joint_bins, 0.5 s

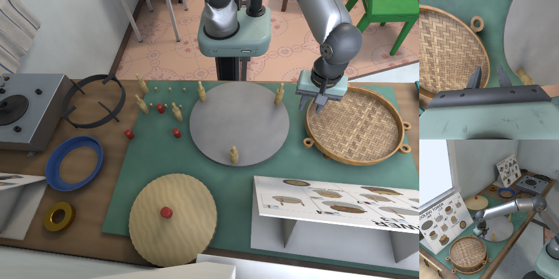R joints -32 35 0 81 0 64 43, 540 312 87, 0 0 -100, -19 -98 0, 36. Torso joints 485. Camera 954 124 668, -45 -15 -88, -11 99 -11

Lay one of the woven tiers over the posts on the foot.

128 131 128 131 128 122 128 83 128
